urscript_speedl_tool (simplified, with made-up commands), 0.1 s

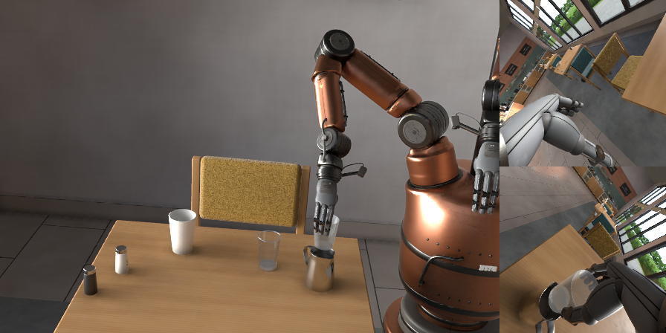R 239 769 1447, 0 100 0, -23 0 -97, 55, tips 13 7 104, 17 75 105, 3 75 105, -10 70 102. L 495 540 1165, 0 100 0, 32 0 95, 81, tips 13 10 103, 18 -89 104, 3 -89 105, -11 -90 102. Camera 952, 2 39 92, 100 -5 0

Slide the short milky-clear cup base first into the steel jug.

right: speedl(in_tool([0.004, -0.009, 0.013, 0.00, 0.00, 0.00]), a=5)
right: rq_move(127)
right: set_thumb([0.000, 0.000, 0.000])
right: set_index([0.000, 0.000, 0.000])
right: set_middle([0.000, 0.000, 0.000])
right: set_ring([0.000, 0.000, 0.000])
left: speedl(in_tool([0.001, 0.000, 0.000, 0.00, 0.00, 0.00]), a=5)
left: rq_move(0)
left: set_thumb([0.000, 0.000, 0.000])
left: set_index([0.000, 0.000, 0.000])
left: set_middle([0.000, 0.000, 0.000])
left: set_ring([0.000, 0.000, 0.000])
